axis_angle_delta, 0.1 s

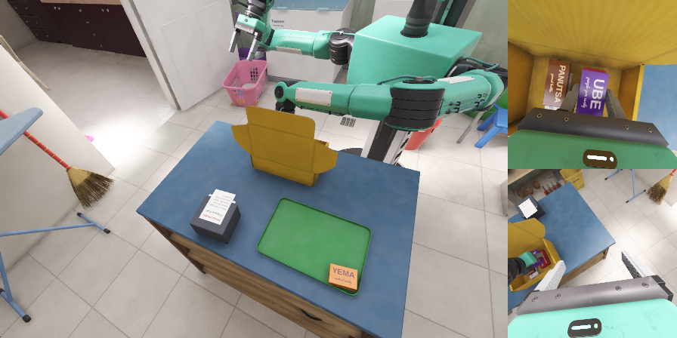R 471 -431 1112, 61 0 -79, -1 -100 0, 110. L 569 -123 875, 39 16 -91, 39 -92 1, 49. Base. Camera 969 343 1508, -33 -55 -77, -77 62 -12

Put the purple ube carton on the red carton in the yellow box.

right position: 0.0 0.0 0.0
left position: 0.3 0.1 -1.0; gripper: 4.5
base: 0.0 0.0 0.0
